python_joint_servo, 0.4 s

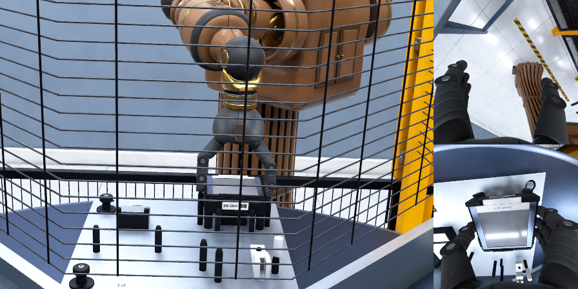R joints -19 106 69 -69 78 115, 434 -730 91, 0 0 -100, 71 70 0, 102, tips 0 -62 146, 23 57 147, 0 58 147, -23 58 147. L joints -10 141 121 -47 57 -68, 435 371 170, 0 0 -100, 0 -100 0, 126, tips 0 76 145, 23 -74 147, 0 -74 147, -23 -74 147. Torso joints 655. Camera 1181 -1585 537, -65 70 -31, 72 69 4
right.servo_j([-0.324, 1.844, 1.199, -1.206, 1.367, 1.999])
right.gripper.move(0.102)
right.move_thumb(0.000, -0.062, 0.146)
right.move_index(0.023, 0.057, 0.147)
right.move_middle(0.000, 0.058, 0.147)
right.move_ring(-0.023, 0.058, 0.147)
left.servo_j([-0.174, 2.461, 2.103, -0.825, 1.003, -1.182])
left.gripper.move(0.126)
left.move_thumb(0.000, 0.076, 0.145)
left.move_index(0.023, -0.074, 0.147)
left.move_middle(0.000, -0.074, 0.147)
left.move_ring(-0.023, -0.074, 0.147)
torso.move(0.655)

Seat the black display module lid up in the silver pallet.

right.servo_j([-0.327, 1.841, 1.197, -1.205, 1.365, 1.996])
right.gripper.move(0.087)
right.move_thumb(0.000, -0.028, 0.146)
right.move_index(0.023, 0.040, 0.148)
right.move_middle(0.000, 0.040, 0.148)
right.move_ring(-0.023, 0.040, 0.148)
left.servo_j([-0.175, 2.467, 2.103, -0.820, 1.001, -1.184])
